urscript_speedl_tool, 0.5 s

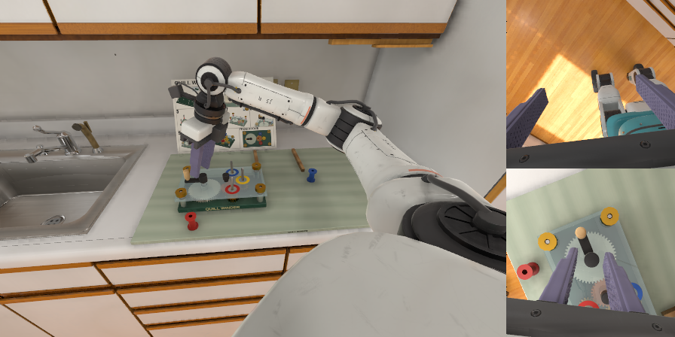R -148 333 478, -28 95 12, 43 1 90, 38. L -314 206 -83, 0 100 0, 62 0 78, 128. Base. Head -51 35. Camera 450, 0 57 82, 100 0 0

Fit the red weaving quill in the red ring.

speedl(in_tool([-0.063, -0.156, -0.005, -0.06, 0.21, 0.14]), a=5) # right
rq_move(180) # right
speedl(in_tool([0.000, 0.000, 0.000, 0.00, 0.00, 0.00]), a=5) # left
rq_move(0) # left
set_base([0.000, 0.000, 0.000])
set_head([0.00, 0.00])
